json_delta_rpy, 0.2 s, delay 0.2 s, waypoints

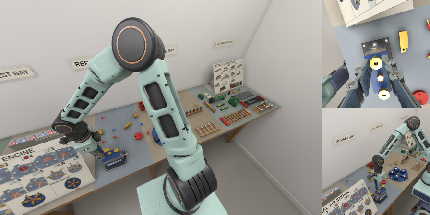R 326 312 139, -1 0 -100, 100 4 -1, 22. Base. Camera -6 103 714, 65 -27 -71, -38 -92 0

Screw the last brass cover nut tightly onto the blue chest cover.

{"arm": {"position": {"x": 0.8, "y": 1.4, "z": -1.6}, "rotation": {"roll": 0.0, "pitch": 0.0, "yaw": -23.5}, "grip": 0.11}, "base": {"forward": 0.0, "left": -0.9, "turn_left": 0.0}}
